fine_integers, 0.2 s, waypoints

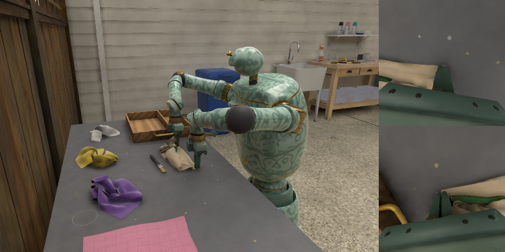R 467 -173 14, 0 1 -100, 0 100 1, 2. L 449 81 14, 0 0 -100, 2 100 0, 0. Base. Camera 821 1053 563, -31 -89 -33, -94 33 0
46739,-17345,1443,32,-31392,-83,239,44883,8069,1357,-291,-31412,51,0,0,0,0

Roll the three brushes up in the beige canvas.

46748,-17008,1182,27,-31373,-165,222,44851,7763,1097,-306,-31389,37,3,2,-13,0
